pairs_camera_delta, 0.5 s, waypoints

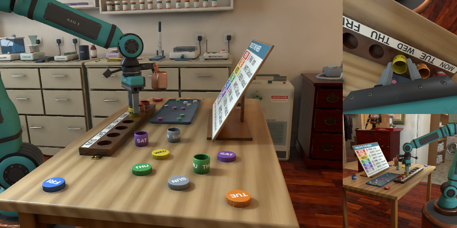R -136 -20 1154, 3 96 26, -44 -23 87, 37. Camera 1091, -3 -96 -26

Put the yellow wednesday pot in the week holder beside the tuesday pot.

position x=+0 y=+11 z=+3 grip=-10
